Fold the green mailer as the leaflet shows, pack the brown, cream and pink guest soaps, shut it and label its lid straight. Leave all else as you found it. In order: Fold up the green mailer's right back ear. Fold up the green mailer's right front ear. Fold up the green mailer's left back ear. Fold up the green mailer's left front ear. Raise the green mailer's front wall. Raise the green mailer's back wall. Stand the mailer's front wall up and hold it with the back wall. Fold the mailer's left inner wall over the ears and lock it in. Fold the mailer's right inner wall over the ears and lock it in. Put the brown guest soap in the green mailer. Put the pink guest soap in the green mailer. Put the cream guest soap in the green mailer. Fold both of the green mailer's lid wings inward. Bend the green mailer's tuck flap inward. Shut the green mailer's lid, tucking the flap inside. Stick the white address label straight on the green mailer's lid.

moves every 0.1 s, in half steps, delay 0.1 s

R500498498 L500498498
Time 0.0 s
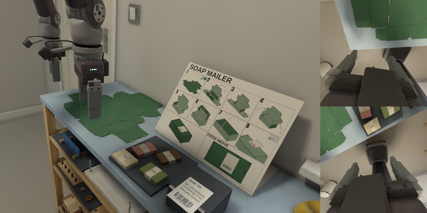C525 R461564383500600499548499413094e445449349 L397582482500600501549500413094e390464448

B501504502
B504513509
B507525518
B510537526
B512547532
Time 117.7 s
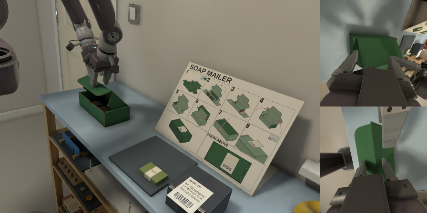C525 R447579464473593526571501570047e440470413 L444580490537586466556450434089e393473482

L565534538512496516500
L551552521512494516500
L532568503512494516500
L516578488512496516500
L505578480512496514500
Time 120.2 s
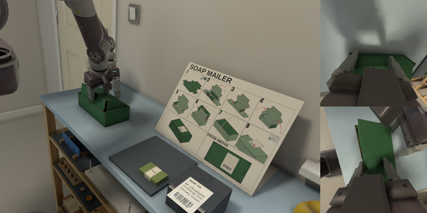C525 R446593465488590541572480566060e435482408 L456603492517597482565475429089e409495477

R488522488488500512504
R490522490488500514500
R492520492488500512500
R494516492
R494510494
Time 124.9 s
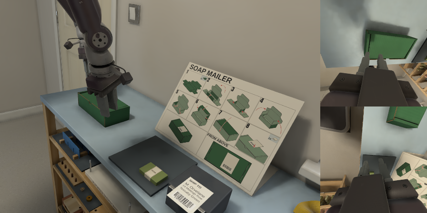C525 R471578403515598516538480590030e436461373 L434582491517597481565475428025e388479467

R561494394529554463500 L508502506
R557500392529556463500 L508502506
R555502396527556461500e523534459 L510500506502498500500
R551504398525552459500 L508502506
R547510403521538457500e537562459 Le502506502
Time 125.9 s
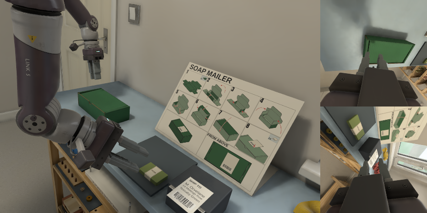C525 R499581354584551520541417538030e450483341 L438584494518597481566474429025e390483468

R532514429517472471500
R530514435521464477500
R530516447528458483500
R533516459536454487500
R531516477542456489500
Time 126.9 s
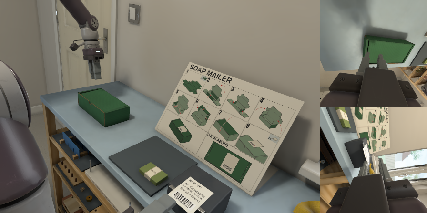C525 R515589333566500575500400500030e453526306 L438584494517597482566475429025e390482468

hold
hold
hold
L496498500
R498496504 L494498502
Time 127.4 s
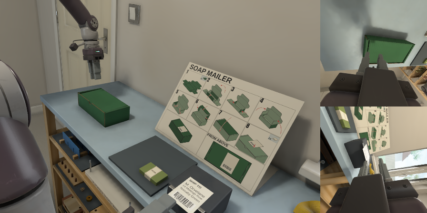C525 R515589334567500575500400500030e454526306 L438584494517597482566475429025e390482468

hold
hold
hold
R510518516502500498500
R523536529
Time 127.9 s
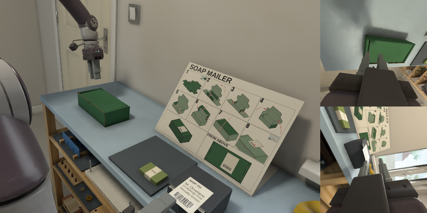C525 R515589334567500575500400500030e454526307 L437584494518597482566475429025e390482469

R527534533
R525520531500502500490
R519508525
R513500518
R506498510
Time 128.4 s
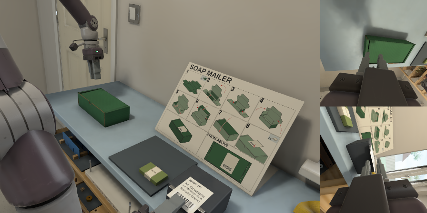C525 R521596341567499575500400499020e457534313 L437584494517597482566475429025e390482468

hold
hold
R498498500500500500480
hold
hold
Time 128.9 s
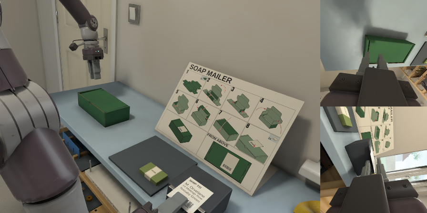C525 R523596343567499574500400499020e457535314 L437584494518597482566475429025e390482468

hold
R496496500
R496494500
R496490498
R496484498
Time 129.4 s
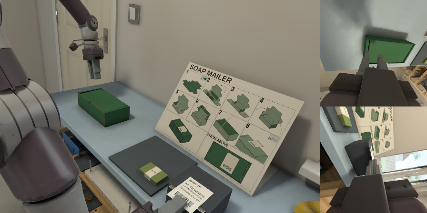C525 R523595343567499574500400499000e458534314 L437584494517597482566475429025e390482468

R494476498
R496468498
R496462498
R496458498
R494458498
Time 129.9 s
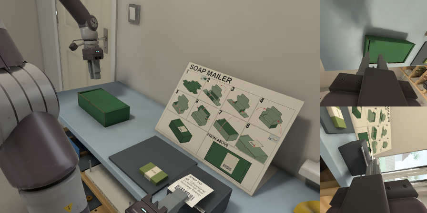C525 R522590343567499574500400499000e458527313 L437584494518597482566475429025e390482469

R494472498
R496486498
R498494500
hold
hold
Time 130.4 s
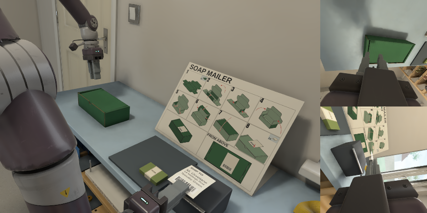C525 R522583342567499574500400499000e458521312 L437584494518597482566475429025e390482468

hold
R471494543
R445492588498500500500
R433490606
R431490606500500500500
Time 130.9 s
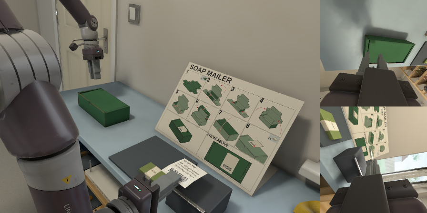C525 R517583351567500574500400500000e459517317 L437584494517597482566475429025e390482469

R431492606500500500500
R433492604500500500500
R433494604500500500500
R433496604500500500500
R431498606
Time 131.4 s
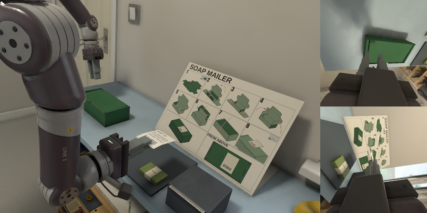C525 R499581380568501573501400501000e458512336 L437584494517597482566475429025e390482468

R431498604500500500500
R433500604
R433502604500500502500
R431502604
R431500604
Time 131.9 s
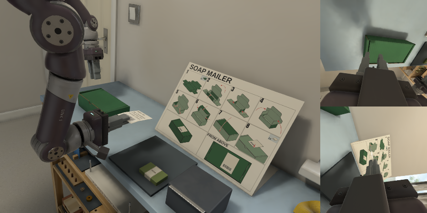C525 R481582408568503573502400502000e451513370 L437584494518597482566475429025e390482468

R431502606500502500500
R433504604
R431506602
R431506602498500502500
R433508604
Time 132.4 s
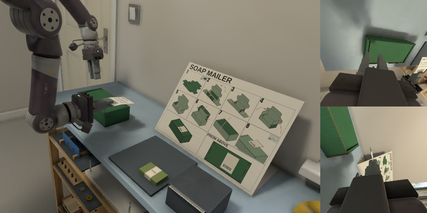C525 R464583436569503572502400502000e425513398 L437584494518597481566474429025e390482468

R435514600
R435516600500500502500
R439514592
R462508555498500502500
R487502518
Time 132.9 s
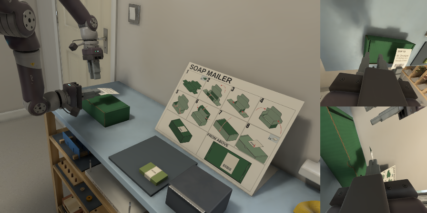C525 R446587464570503572503400502000e404518409 L437584494518597481566474429025e390482468

hold
hold
hold
hold
hold
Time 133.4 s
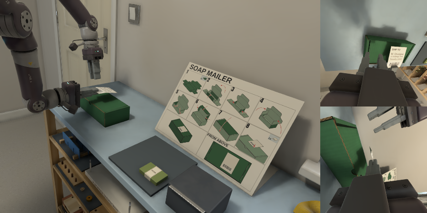C525 R444587467570505572504400503000e403518410 L437584494518597481566474429025e390482468

hold
R502498496
R502498494
hold
hold
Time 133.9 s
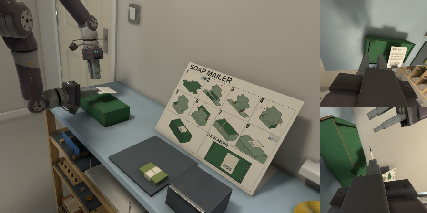C525 R445587466570505572503400503000e403518410 L437584494518597481566474429025e390482468

hold
R496516496 L521502477504500504508
R494532492500500502500 L543504457510500510500
R496530492 L553504448512500512500
R500522494 L553506448512500512500
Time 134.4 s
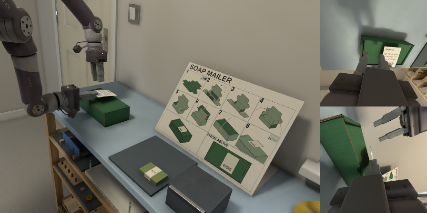C525 R444591466570505572504400503000e403521409 L442584490514598485567479429033e394483465

R500516498 L551510453514500512500
R498510500 L545520455514500512500
L535538465512500512500
L523550475510500510500
R500498498 L510544486508500506500
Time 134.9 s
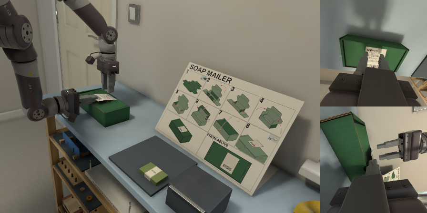C525 R444595466570505572504400503000e402525409 L455591478502600497568497427033e405491453

L502530494
R500496498 L498516498
L498510500
R498496498
hold
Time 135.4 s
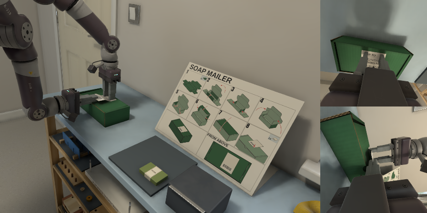C525 R444595466569505572504400503000e403525409 L456597477500600500568500427034e407498451

hold
hold
R498498496500500500510
R498498496500500500509
hold
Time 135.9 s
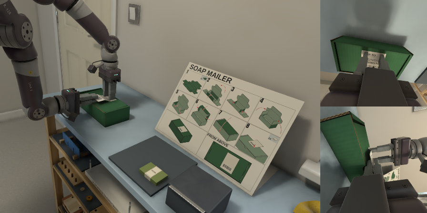C525 R444595466569506572505400503010e403525409 L456597477500600500568500427034e407498451

hold
R496498494
R488494484
R489492468 L496500496
R505492452 L492488492
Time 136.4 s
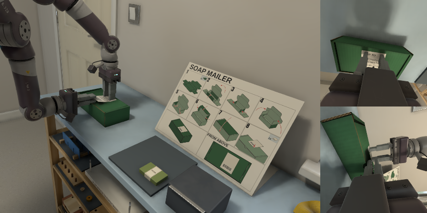C525 R442594463569506572505400503009e402524409 L456597477500600500568500427034e407498451

R528488435 L484482484
R554478420500502498500 L471488473
R572468414500502498531 L471502473
R579460412 L484516484
R580454416 L496518496
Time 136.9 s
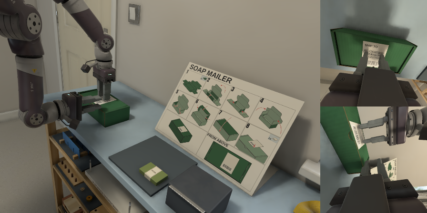C525 R452590446570506571504400504023e411518405 L451596473500600500569500427033e406491450

R578452420
R566460430 L498498498
R552472444 L494486494
R535480465502500498500 L484480484
R514488484 L469488473
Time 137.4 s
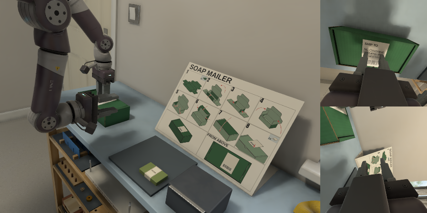C525 R472579426570506571505400504040e435508392 L450596471500600500569500427033e406491449

L467504473
L482518487
R498500500 L494518496
R500500500 L500510500
hold
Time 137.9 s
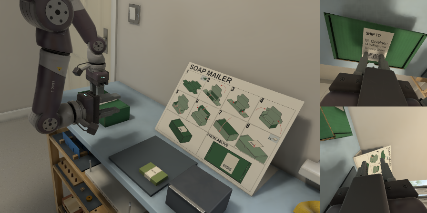C525 R473578425570505571504400503040e438508390 L446598467500600500568500427033e406487448

hold
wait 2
R500500502
hold
hold
R498498500
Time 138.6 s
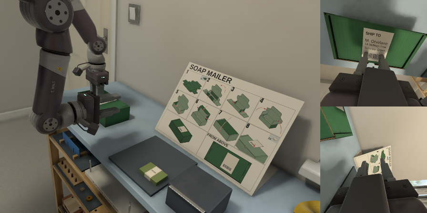C525 R473579425570505571504400503040e438508390 L446598467500600500568500427033e406487448

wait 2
L498462502496500496517
L492422508494500494500
L471414527494500494500
L447434546494498494500
L434454558492500494500
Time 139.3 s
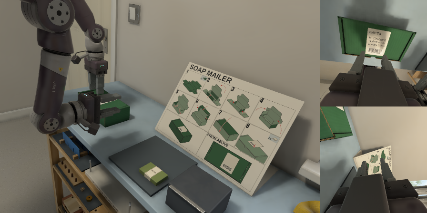C525 R473579425570505571504400503040e437508390 L443586470504600497568495427050e401476450

L428470566492500494500
L426476570494500494500
L424476568494500494500
L424476566494500494500
L428478562494500496500
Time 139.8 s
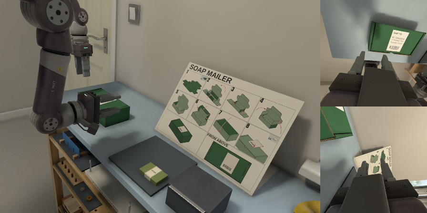C525 R473579425570505572504400503040e437508390 L424577487510599490568486428050e386467462

L455486537496500498500
L486494512
L500498500
hold
hold
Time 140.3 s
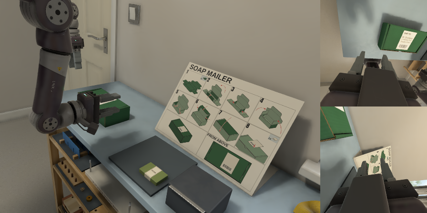C525 R473579425570505571504400503040e437508390 L415574496512598487568482428050e379466468

hold
hold
L500498496
hold
hold
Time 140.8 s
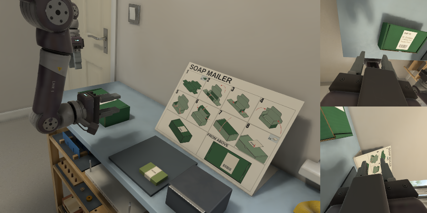C525 R473579425570505571504400503040e437508390 L415574496512598487568482428050e379466468

hold
hold
hold
hold
hold
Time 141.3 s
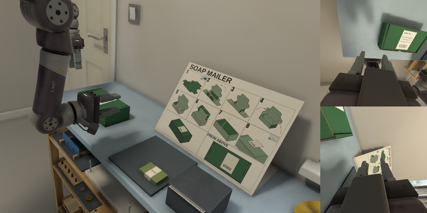C525 R473579425570505571504400503040e437508390 L415574496512598487568482428050e379466468

hold
hold
hold
hold
hold
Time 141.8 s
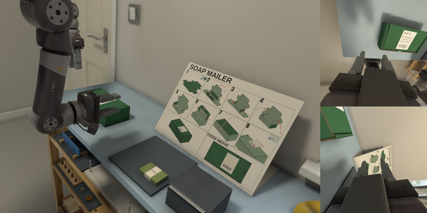C525 R473579425570505571504400503040e437508390 L415574496512598487568482428050e379466468

done
